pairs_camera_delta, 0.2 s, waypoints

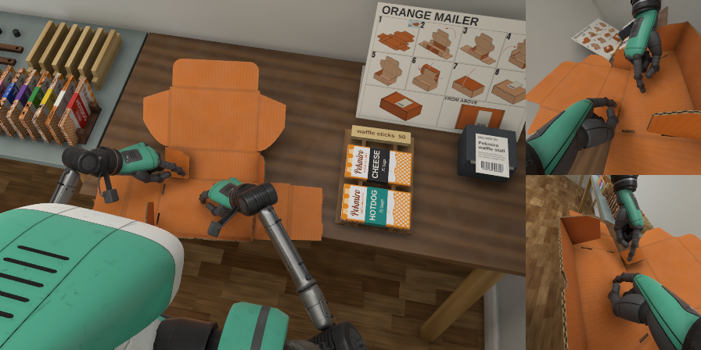R -93 94 1255, 0 53 85, -68 -62 39, 0, tips 33 78 95, 28 110 121, 6 41 64, -10 37 58, -22 37 55. L -259 12 1284, 15 44 89, -85 51 -11, 0, tips 33 -78 94, 36 -109 121, 5 -40 64, -10 -38 59, -22 -37 54. Base. Camera 1890, -1 -52 -85

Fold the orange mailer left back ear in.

R: position x=+0 y=+5 z=+6 rotation rx=-1.5 ry=+1.5 rz=-0.7 thumb thumb_x=+0 thumb_y=+1 thumb_z=+0 index index_x=-1 index_y=+3 index_z=-1 middle middle_x=+0 middle_y=+0 middle_z=+0 ring ring_x=+0 ring_y=+0 ring_z=+0 little little_x=+0 little_y=+0 little_z=+0 | L: position x=+2 y=-1 z=+4 rotation rx=+0.2 ry=-0.5 rz=-0.7 thumb thumb_x=+0 thumb_y=-1 thumb_z=+0 index index_x=-2 index_y=-2 index_z=-2 middle middle_x=+0 middle_y=+0 middle_z=+0 little little_x=+0 little_y=+0 little_z=+0 | base forward=+0 left=+0 turn_left=+0.0
